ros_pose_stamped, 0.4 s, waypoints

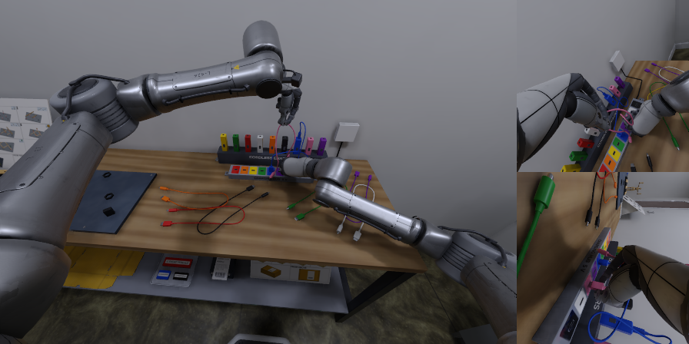R 717 -76 57, 82 1 -58, 0 100 3, 8, tips 16 35 134, 16 68 135, 7 48 68, -11 47 60. L 675 -42 276, 0 0 -100, -83 56 0, 0, tips 19 -45 124, 19 -58 125, 7 -48 70, -11 -46 62. Base. Head 4 42. Camera 140 5 556, 74 6 -68, 7 -100 0
right_pose: {position: {x: 0.7174, y: -0.0763, z: 0.0570}, orientation: {x: 0.009, y: 0.888, z: 0.012, w: 0.460}}
right_gripper: {position: 0.0076}
right_thumb: {thumb_x: 0.0159, thumb_y: 0.0345, thumb_z: 0.1339}
right_index: {index_x: 0.0164, index_y: 0.0684, index_z: 0.1355}
right_middle: {middle_x: 0.0075, middle_y: 0.0482, middle_z: 0.0678}
right_ring: {ring_x: -0.0108, ring_y: 0.0469, ring_z: 0.0601}
left_pose: {position: {x: 0.6746, y: -0.0419, z: 0.2760}, orientation: {x: -0.470, y: 0.883, z: 0.000, w: 0.002}}
left_gripper: {position: 0.0000}
left_thumb: {thumb_x: 0.0186, thumb_y: -0.0452, thumb_z: 0.1237}
left_index: {index_x: 0.0192, index_y: -0.0580, index_z: 0.1247}
left_middle: {middle_x: 0.0073, middle_y: -0.0482, middle_z: 0.0695}
left_ring: {ring_x: -0.0110, ring_y: -0.0456, ring_z: 0.0619}
base: {forward: 0.0000, left: 0.0000, turn_left: 0.000}
head: {pan: 0.074, tilt: 0.737}

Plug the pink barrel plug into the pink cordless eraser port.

right_pose: {position: {x: 0.7182, y: -0.0770, z: 0.0719}, orientation: {x: 0.009, y: 0.888, z: 0.012, w: 0.460}}
right_gripper: {position: 0.0121}
right_thumb: {thumb_x: 0.0150, thumb_y: 0.0292, thumb_z: 0.1339}
right_index: {index_x: 0.0160, index_y: 0.0705, index_z: 0.1354}
right_middle: {middle_x: 0.0072, middle_y: 0.0456, middle_z: 0.0759}
right_ring: {ring_x: -0.0107, ring_y: 0.0441, ring_z: 0.0700}
left_pose: {position: {x: 0.6743, y: -0.0419, z: 0.2760}, orientation: {x: -0.470, y: 0.883, z: 0.000, w: 0.002}}
left_thumb: {thumb_x: 0.0197, thumb_y: -0.0534, thumb_z: 0.1199}
left_index: {index_x: 0.0205, index_y: -0.0507, index_z: 0.1209}
left_middle: {middle_x: 0.0073, middle_y: -0.0477, middle_z: 0.0700}
left_ring: {ring_x: -0.0109, ring_y: -0.0448, ring_z: 0.0625}
head: {pan: 0.073, tilt: 0.737}
